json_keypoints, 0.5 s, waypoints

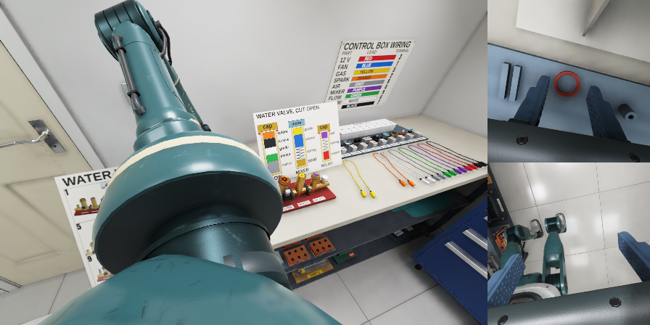R 308 -280 368, 0 0 -100, 0 -100 0, 110. L 87 578 50, 1 -15 -99, -100 0 -1, 45. Base. Head 71 38. Camera 58 81 533, 26 74 -62, 95 -33 0
{"right": {"points": [308.4, -279.8, 487.7, 308.4, -214.7, 367.8, 308.4, -344.7, 367.6]}, "left": {"points": [86.0, 596.6, 168.3, 54.6, 578.5, 49.4, 119.4, 578.3, 49.9]}, "base": [0.0, 0.0, 0.000], "head": [1.238, 0.667]}

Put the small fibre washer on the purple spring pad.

{"right": {"points": [308.5, -279.8, 487.9, 308.5, -214.6, 368.0, 308.5, -344.6, 367.9]}, "left": {"points": [87.3, 595.9, 143.3, 55.6, 577.8, 24.5, 120.4, 577.5, 25.0]}}
